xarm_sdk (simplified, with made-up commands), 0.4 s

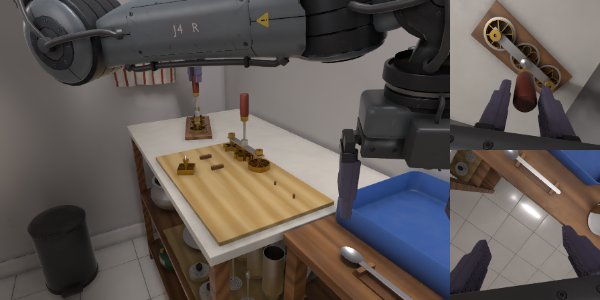R 529 -377 237, 9 13 -99, 96 -28 5, 94. L 230 625 221, 0 0 -100, -61 79 0, 37. Base. Camera 347 -641 417, 0 92 -38, 100 -1 -3
right.set_servo_cartesian([529.3, -377.3, 237.5, 177.2, -8.3, 74.1])
right.set_gripper_position(850)
left.set_servo_cartesian([230.4, 625.0, 220.7, -180.0, 0.0, -142.4])
left.set_gripper_position(339)
base.move(0.0, 0.0, 0.0)

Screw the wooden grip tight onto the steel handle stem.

left.set_servo_cartesian([230.4, 625.0, 219.6, -180.0, 0.0, -140.0])
left.set_gripper_position(4)
